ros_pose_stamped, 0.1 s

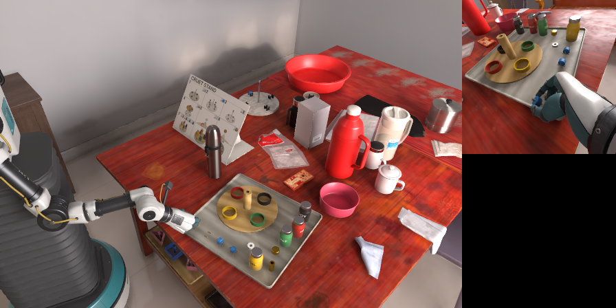R 610 -309 29, 45 52 -72, 63 -76 -16, 10, tips 15 29 124, 16 63 125, 6 43 72, -10 41 64, -21 39 57. Base. Camera 408 -1228 1124, 28 72 -64, 93 -37 0
pose: {position: {x: 0.6099, y: -0.3094, z: 0.0288}, orientation: {x: -0.883, y: -0.287, z: -0.317, w: 0.194}}
gripper: {position: 0.0098}
thumb: {thumb_x: 0.0153, thumb_y: 0.0286, thumb_z: 0.1241}
index: {index_x: 0.0156, index_y: 0.0634, index_z: 0.1251}
middle: {middle_x: 0.0065, middle_y: 0.0434, middle_z: 0.0719}
ring: {ring_x: -0.0098, ring_y: 0.0405, ring_z: 0.0635}
little: {little_x: -0.0208, little_y: 0.0391, little_z: 0.0572}
base: {forward: 0.0000, left: 0.0000, turn_left: 0.000}

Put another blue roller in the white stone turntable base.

pose: {position: {x: 0.6125, y: -0.3115, z: 0.0636}, orientation: {x: -0.890, y: -0.281, z: -0.307, w: 0.185}}
gripper: {position: 0.0000}
thumb: {thumb_x: 0.0159, thumb_y: 0.0358, thumb_z: 0.1221}
index: {index_x: 0.0163, index_y: 0.0573, index_z: 0.1235}
middle: {middle_x: 0.0065, middle_y: 0.0433, middle_z: 0.0689}
ring: {ring_x: -0.0098, ring_y: 0.0405, ring_z: 0.0605}
little: {little_x: -0.0202, little_y: 0.0391, little_z: 0.0555}
base: {forward: 0.0000, left: 0.0001, turn_left: 0.000}
